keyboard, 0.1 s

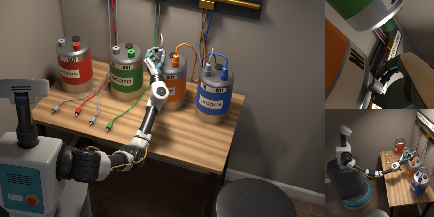R 21 1211 1628, 48 -36 80, -88 -17 45, 16, tips 14 31 124, 24 63 125, 6 61 125, -10 43 56, -22 42 51. Base. Camera 2242, 2 69 72, 100 -3 0

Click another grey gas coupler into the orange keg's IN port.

> f2 j1 x15 thumb 1 3 -2 index 0 -2 -2 middle 0 -1 -1
